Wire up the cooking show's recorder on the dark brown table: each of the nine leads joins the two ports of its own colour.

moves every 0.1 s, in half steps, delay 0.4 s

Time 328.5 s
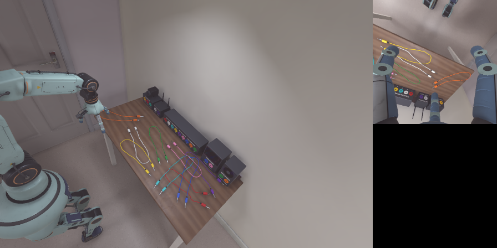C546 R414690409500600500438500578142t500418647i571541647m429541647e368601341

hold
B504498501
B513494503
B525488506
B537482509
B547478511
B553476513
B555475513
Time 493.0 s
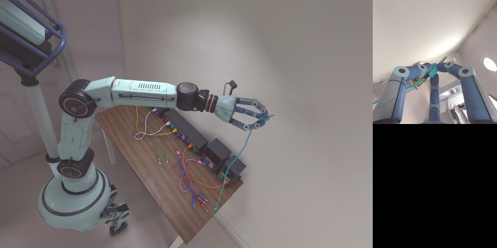C546 R580582343595491470470450419014t500484645i513507645m486507645e436604357

hold
hold
hold
hold
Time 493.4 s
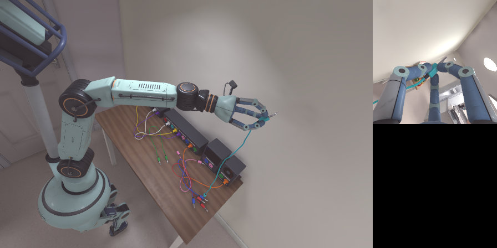C546 R580582343595491470470450419014t500484645i513507645m486507645e436604357

hold
hold
Ri495496498
hold
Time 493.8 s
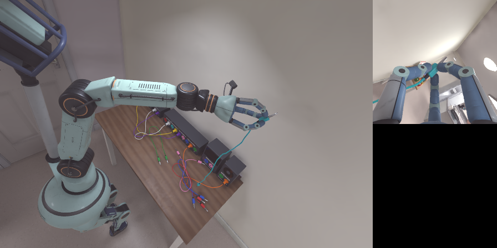C546 R580582343595491470470450419014t500484645i513507645m486507645e436604357

hold
hold
hold
hold
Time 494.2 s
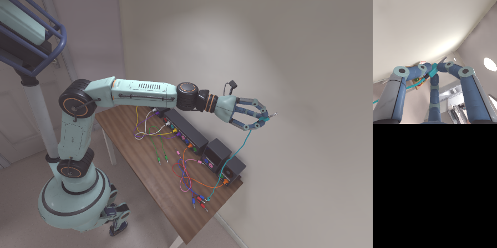C546 R580582343595491470470450419014t500484645i513507645m486507645e436604357

hold
hold
hold
hold
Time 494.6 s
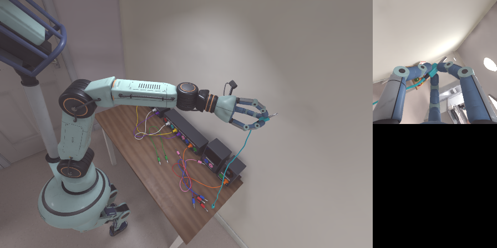C546 R580582343595491470470450419014t500484645i512506645m486507645e436604357

hold
hold
hold
hold
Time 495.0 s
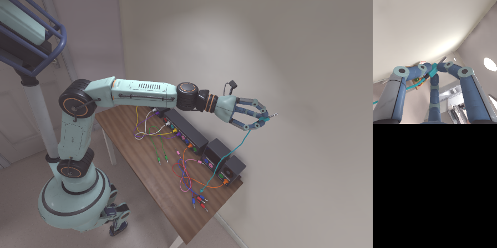C546 R580582343595491470470450419014t500484645i512506645m486507645e436604357

hold
hold
hold
hold
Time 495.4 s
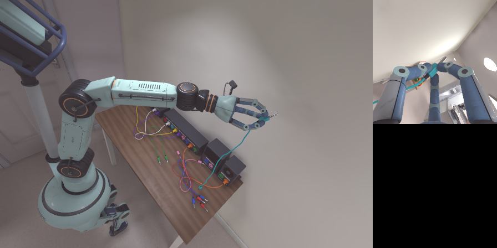C546 R580582343595491470470450419014t500484645i512506645m486507645e436604357

hold
hold
hold
hold
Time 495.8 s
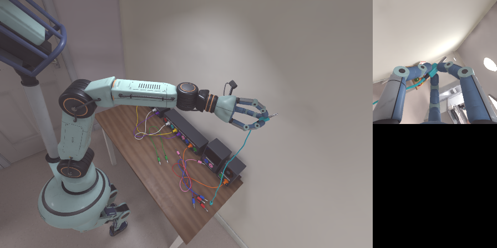C546 R580582343595491470470450419014t500484645i512506645m486507645e436604357

hold
hold
hold
hold
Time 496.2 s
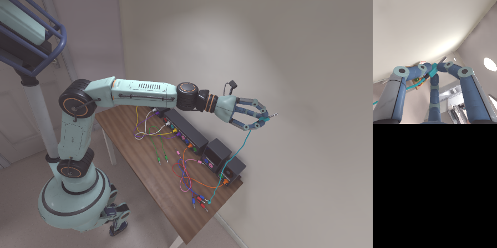C546 R580582343595491470470450419014t500484645i512506645m486507645e436604357

hold
hold
hold
hold
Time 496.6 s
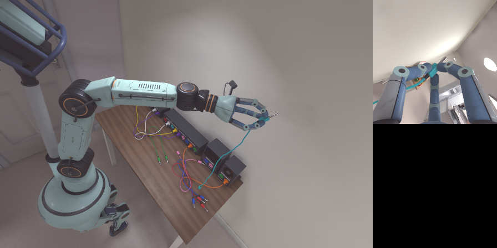C546 R580582343595491470470450419014t500484645i512506645m486507645e436604357

hold
hold
hold
hold
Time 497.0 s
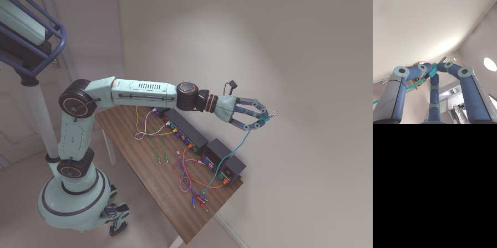C546 R580582343595491470470450419014t500484645i512506645m486507645e436604357

hold
hold
hold
hold
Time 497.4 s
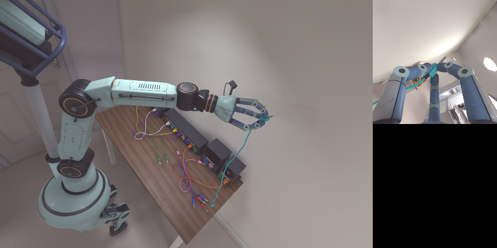C546 R580582343595491470470450419014t500484645i512506645m486507645e436604357

hold
hold
hold
hold
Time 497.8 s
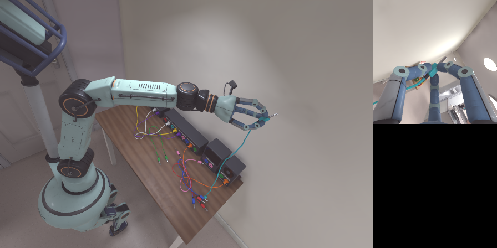C546 R580582343595491470470450419014t500484645i512506645m486507645e436604357

hold
hold
hold
hold
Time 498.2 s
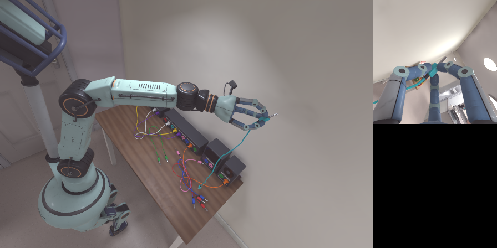C546 R580582343595491470470450419014t500484645i512506645m486507645e436604357

hold
hold
hold
hold
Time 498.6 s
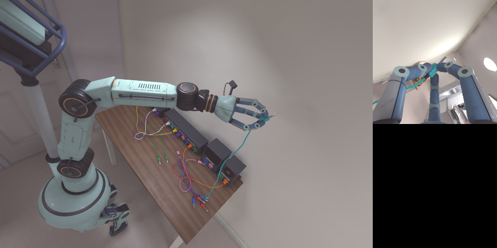C546 R580582343595491470470450419014t500484645i512506645m486507645e436604357

hold
hold
hold
hold
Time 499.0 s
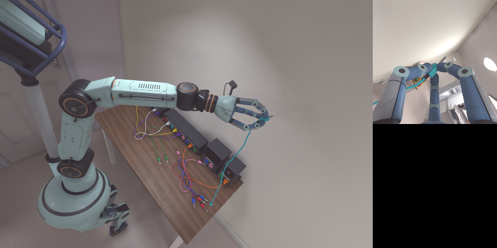C546 R580582343595491470470450419014t500484645i512506645m486507645e436604357

hold
hold
hold
hold
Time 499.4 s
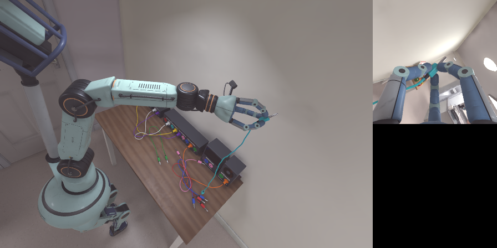C546 R580582343595491470470450419014t500484645i512506645m486507645e436604357

hold
hold
hold
hold
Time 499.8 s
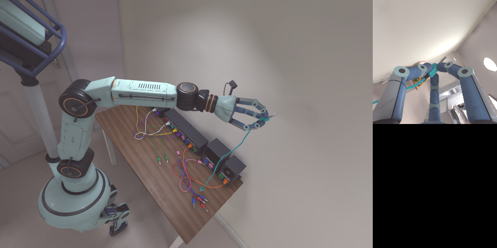C546 R580582343595491470470450419014t500484645i512506645m486507645e436604357

hold
hold
hold
hold
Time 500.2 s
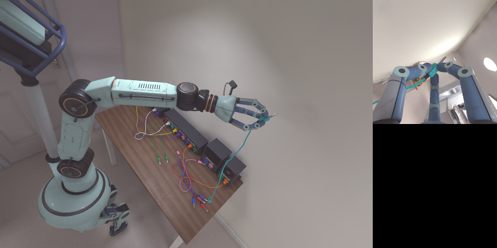C546 R580582343595491470470450419014t500484645i512506645m486507645e436604357

hold
hold
hold
hold
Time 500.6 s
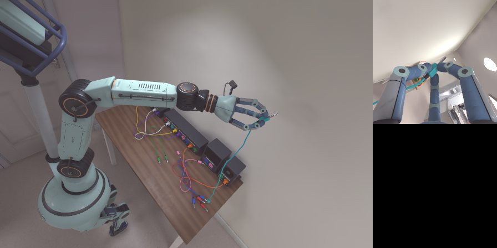C546 R580582343595491470470450419014t500484645i512506645m486507645e436604357

hold
hold
hold
hold
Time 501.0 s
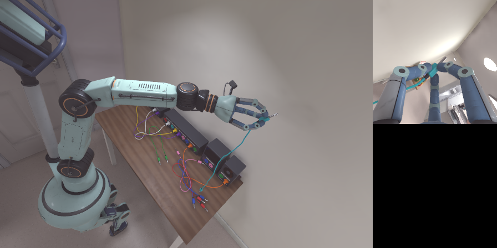C546 R580582343595491470470450419014t500484645i512506645m486507645e436604357

hold
hold
hold
hold
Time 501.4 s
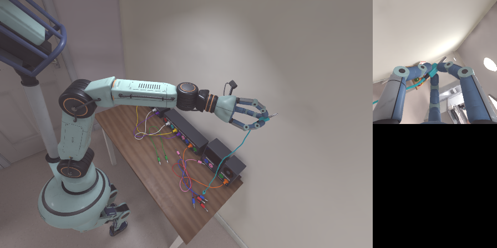C546 R580582343595491470470450419014t500484645i512506645m486507645e436604357

hold
hold
hold
hold
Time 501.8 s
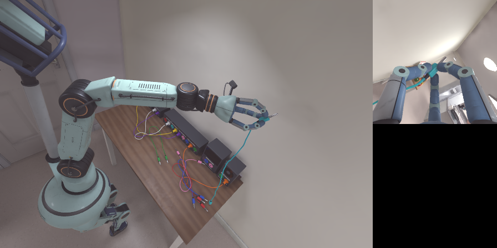C546 R580582343595491470470450419014t500484645i512506645m486507645e436604357

hold
hold
Rt499511495i496495497m508490495
hold
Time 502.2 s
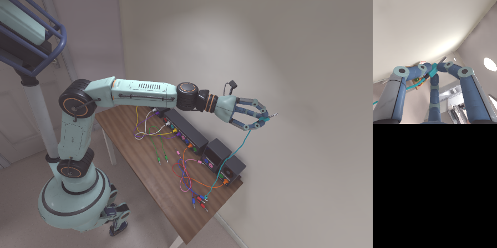C546 R580582343595491470470450419014t500484645i512506645m486507645e436604357

hold
hold
hold
hold
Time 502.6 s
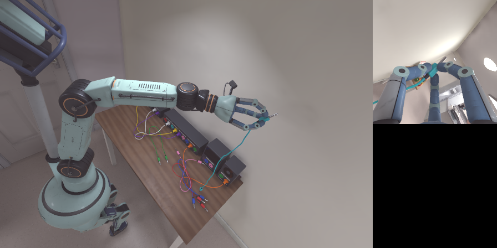C546 R580582343595491470470450419014t500484645i513506645m487507645e436604357

hold
hold
hold
hold
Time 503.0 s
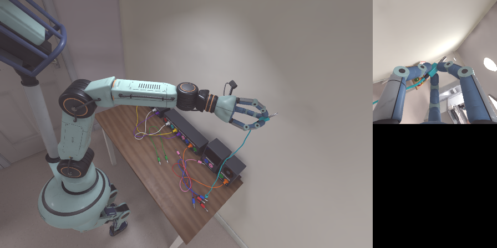C546 R580582343595491470470450419014t500484645i513506645m487507645e436604357

hold
hold
hold
hold
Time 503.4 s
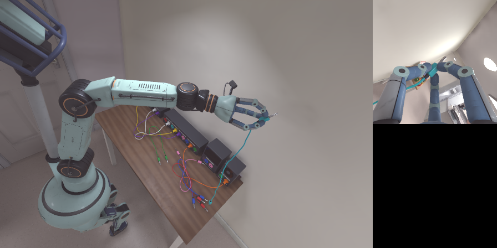C546 R580582343595491470470450419014t500484645i513506645m487507645e436604357

hold
hold
hold
hold
